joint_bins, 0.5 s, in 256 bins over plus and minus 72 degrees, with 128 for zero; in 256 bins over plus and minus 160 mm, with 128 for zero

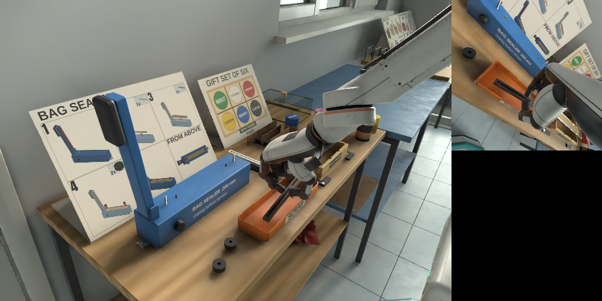R joints -23 3 133 -63 31 58, 512 112 747, -8 -21 -97, 100 -1 -8, 3, tips 24 47 155, 26 79 156, 9 64 89, -14 61 80, -31 59 72. Torso joints 346. Camera 230 710 1222, 55 -68 -49, -77 -63 2

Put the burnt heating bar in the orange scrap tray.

128 131 129 122 125 135 0 128 128 128 128 128 128 128 128 128 128 128 128 128 128 128 128
